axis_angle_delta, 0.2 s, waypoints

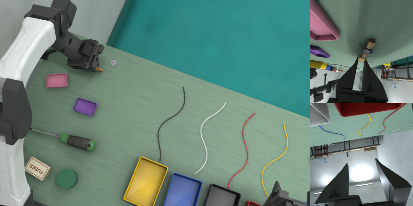R 352 -300 123, 93 5 -38, -6 100 -3, 75. L 497 294 15, 3 -64 -77, 100 5 -1, 17. Camera 236 1 975, 23 9 -97, 36 -93 0

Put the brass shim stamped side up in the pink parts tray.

right position: 0.0 0.0 0.0
left position: -0.1 0.0 0.2; rotation: -0.14 0.93 0.35 0.4; gripper: 1.6
